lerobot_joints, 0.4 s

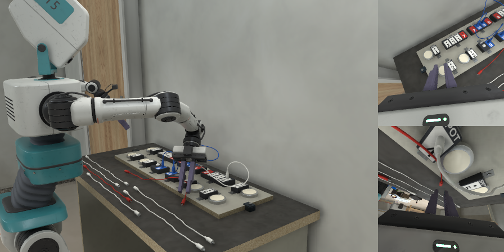R joints 91 22 -120 66 104 -105 0, 433 -292 55, -50 -43 -75, 65 -76 0, 19. L joints 113 83 -113 117 86 -55 13, 501 338 179, 53 -23 -82, -40 -92 0, 19. Torso joints 356. Base. Camera -234 -1322 554, 55 81 -21, 82 -56 -3
{"right_j1.pos": 91.4, "right_j2.pos": 22.1, "right_j3.pos": -120.0, "right_j4.pos": 66.3, "right_j5.pos": 103.9, "right_j6.pos": -105.2, "right_j7.pos": 0.0, "right_grip.pos": 15, "left_j1.pos": 113.1, "left_j2.pos": 83.0, "left_j3.pos": -112.6, "left_j4.pos": 117.2, "left_j5.pos": 85.6, "left_j6.pos": -54.7, "left_j7.pos": 12.7, "left_grip.pos": 15, "t1.pos": 356.0, "forward.pos": 0.0, "left.pos": 0.0, "turn_left.pos": 0.0}

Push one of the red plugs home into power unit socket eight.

{"right_j1.pos": 89.0, "right_j2.pos": 21.2, "right_j3.pos": -119.9, "right_j4.pos": 64.9, "right_j5.pos": 103.1, "right_j6.pos": -103.8, "right_j7.pos": 0.4, "right_grip.pos": 15, "left_j1.pos": 113.1, "left_j2.pos": 83.0, "left_j3.pos": -112.6, "left_j4.pos": 117.1, "left_j5.pos": 85.6, "left_j6.pos": -54.7, "left_j7.pos": 12.7, "left_grip.pos": 15, "t1.pos": 356.0, "forward.pos": 0.0, "left.pos": 0.0, "turn_left.pos": 0.0}
